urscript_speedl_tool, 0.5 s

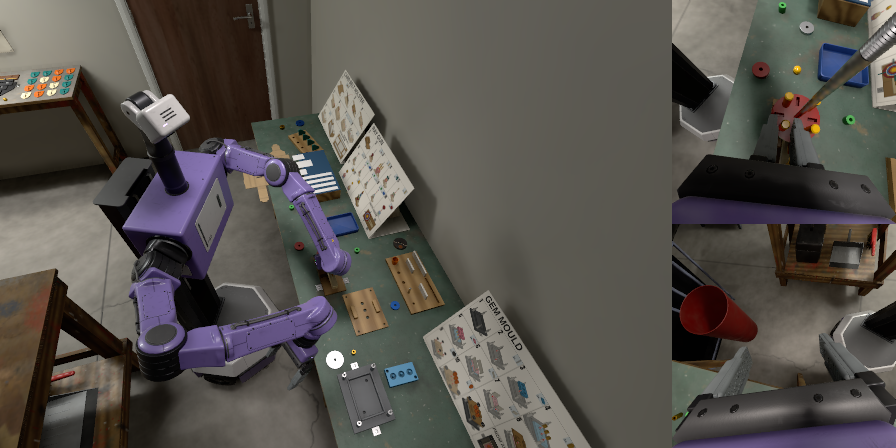R -104 967 283, -44 83 -35, -62 0 79, 94. L -1 1065 703, -18 79 59, 95 0 30, 20. Base. Camera 1171, 3 78 63, 100 -4 0

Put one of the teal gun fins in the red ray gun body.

speedl(in_tool([0.000, 0.000, 0.000, 0.00, 0.00, 0.00]), a=5) # right
rq_move(0) # right
speedl(in_tool([0.003, -0.002, -0.035, 0.00, 0.00, 0.00]), a=5) # left
rq_move(195) # left
set_base([0.000, 0.000, 0.000])
